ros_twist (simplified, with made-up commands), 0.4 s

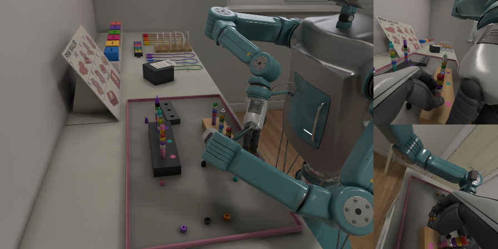R 387 126 89, 0 0 -100, 57 82 0, 5, tips 16 38 124, 24 57 125, 6 58 125. L 438 80 64, -64 -38 -67, -50 87 -1, 9, tips 16 -35 124, 24 -59 125, 6 -61 125. Base. Camera 686 693 547, -17 -83 -54, -98 18 3

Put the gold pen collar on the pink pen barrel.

right_twist: {linear: {x: 0.086, y: -0.087, z: 0.150}, angular: {x: -0.01, y: -0.01, z: 0.31}}
right_gripper: {position: 0.000}
right_thumb: {thumb_x: 0.000, thumb_y: -0.003, thumb_z: 0.003}
right_index: {index_x: 0.000, index_y: 0.000, index_z: 0.000}
right_middle: {middle_x: -0.001, middle_y: 0.003, middle_z: 0.003}
left_twist: {linear: {x: 0.000, y: 0.000, z: 0.000}, angular: {x: 0.00, y: 0.00, z: 0.00}}
left_gripper: {position: 0.000}
left_thumb: {thumb_x: 0.003, thumb_y: -0.028, thumb_z: -0.012}
left_index: {index_x: -0.002, index_y: 0.015, index_z: -0.007}
left_middle: {middle_x: 0.000, middle_y: 0.014, middle_z: -0.010}
cmd_vel: {linear: {x: 0.000, y: 0.000}, angular: {z: 0.000}}
